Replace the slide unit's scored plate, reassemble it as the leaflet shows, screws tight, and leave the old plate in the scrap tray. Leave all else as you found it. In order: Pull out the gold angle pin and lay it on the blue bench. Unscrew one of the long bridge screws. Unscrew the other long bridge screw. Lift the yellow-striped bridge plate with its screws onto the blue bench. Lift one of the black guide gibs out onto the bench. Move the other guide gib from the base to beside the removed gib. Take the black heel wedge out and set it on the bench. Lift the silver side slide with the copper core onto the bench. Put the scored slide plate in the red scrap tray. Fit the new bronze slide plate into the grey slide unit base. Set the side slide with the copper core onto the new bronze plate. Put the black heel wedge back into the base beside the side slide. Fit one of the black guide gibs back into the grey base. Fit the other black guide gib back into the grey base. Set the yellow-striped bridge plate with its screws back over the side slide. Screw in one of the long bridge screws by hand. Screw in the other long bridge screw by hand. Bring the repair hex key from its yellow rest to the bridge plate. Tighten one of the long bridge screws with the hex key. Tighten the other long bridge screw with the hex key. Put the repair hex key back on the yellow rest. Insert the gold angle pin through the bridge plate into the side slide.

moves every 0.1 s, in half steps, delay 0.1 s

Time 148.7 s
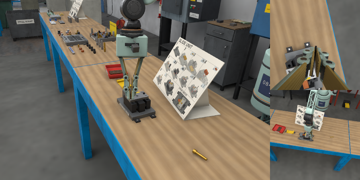C528 R495609456499599485400498495003e588458498

R500506500
R500506500
R500504500
hold
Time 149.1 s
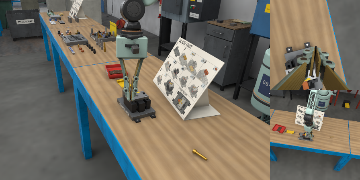C528 R495610456499599485400498494003e587458498

hold
R483502502498530501500
R463502504498562501500
R456502510500576500500
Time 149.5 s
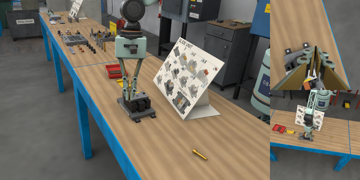C528 R492610456497599485400498509003e587459498

R457502516499576503500
R459500522498576505500
R464500526499576507500
R467502531502576504500
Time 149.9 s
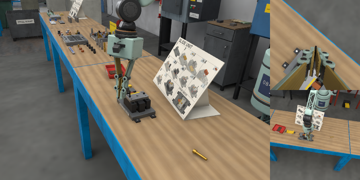C528 R484610459491599488420500559003e585461498

R471502536502574504500
R475500538502574504500
R481500542503576505500
R487500543503574505500
